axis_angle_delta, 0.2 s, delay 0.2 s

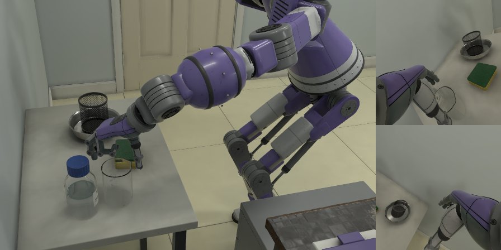R 581 -26 374, 0 0 -100, 100 0 0, 96, tips 15 -12 123, 21 106 124, 4 106 125, -13 107 122. L 663 431 121, 4 -4 -100, -85 53 -5, 89, tips 15 6 124, 23 -99 125, 6 -99 125, -10 -40 66. Camera 740 1205 716, -25 -80 -55, -96 27 4

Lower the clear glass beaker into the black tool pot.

right position: 0.0 0.0 0.0
left position: 0.0 0.1 -2.5; rotation: 0.28 -0.95 -0.12 0.1; gripper: 8.9; thumb: 0.0 0.0 0.0; middle: 0.0 0.0 0.0; ring: 0.0 0.0 0.0
